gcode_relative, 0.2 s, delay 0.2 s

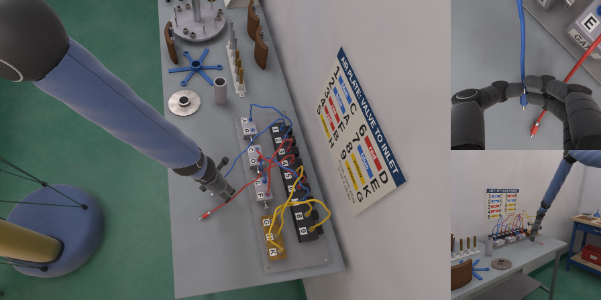R 120 -1038 43, 18 -12 -98, -56 -83 0, 1, tips 0 -15 158, 15 6 160, -15 12 160. Base. Camera -246 -1127 1041, 46 8 -88, 14 -99 -1

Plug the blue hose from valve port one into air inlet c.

G91 G1 X0.2 Y-0.2 Z4.1 A-0.6 B-0.6 C-0.5 S0.0
M100 (thumb) 0.0 1.1 -1.3
M100 (index) 0.0 -1.0 -0.4
M100 (middle) 0.0 -1.0 -0.8
